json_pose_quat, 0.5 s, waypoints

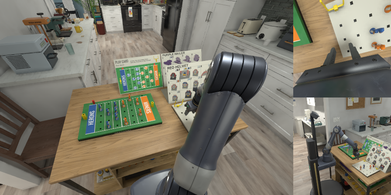R 431 -260 122, 21 1 -98, 6 -100 0, 44. Base. Head -14 44. Camera 21 132 726, 70 -18 -69, -25 -97 0
{"arm": {"position": [0.431, -0.260, 0.122], "rotation": [0.003, -0.994, -0.028, -0.106], "gripper": 0.044}, "base": [0.000, 0.000, 0.000], "head": [-0.252, 0.761]}

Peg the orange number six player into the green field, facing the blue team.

{"arm": {"position": [0.390, -0.407, 0.108], "rotation": [0.000, -0.995, -0.034, -0.092]}}
